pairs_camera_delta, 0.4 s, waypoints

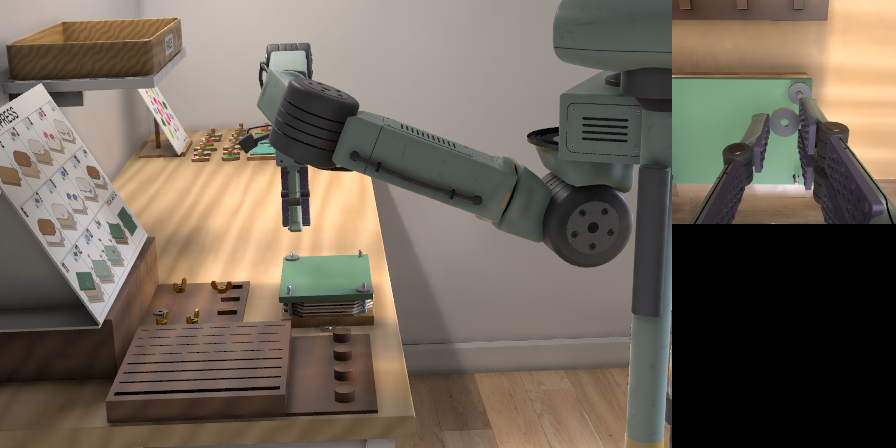R -64 -10 1803, 3 96 26, -1 -26 97, 22. Base. Camera 587, -3 -96 -27

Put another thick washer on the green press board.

position x=+104 y=-11 z=+15 rotation rx=+0.2 ry=-0.7 rz=-0.3 grip=-3 | base forward=+0 left=+0 turn_left=+0.0
